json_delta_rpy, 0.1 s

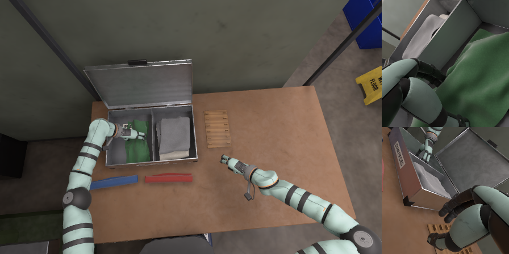R 456 -240 962, 24 24 -94, 67 66 34, 28, tips 13 19 104, 18 60 105, 3 59 105. L 631 164 874, 5 -4 -100, 0 100 -4, 62, tips 13 -3 105, 17 -78 105, 3 -77 105. Base. Camera 298 -72 1891, 34 -3 -94, -9 -100 0

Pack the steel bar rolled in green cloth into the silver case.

{"left": {"position": {"x": -0.4, "y": 5.7, "z": 0.2}, "rotation": {"roll": 0.5, "pitch": 0.0, "yaw": 0.0}, "grip": 0.64, "thumb": {"thumb_x": 0.0, "thumb_y": -8.3, "thumb_z": 0.0}, "index": {"index_x": 0.0, "index_y": 5.1, "index_z": 0.5}, "middle": {"middle_x": 0.0, "middle_y": 2.9, "middle_z": 0.0}}}
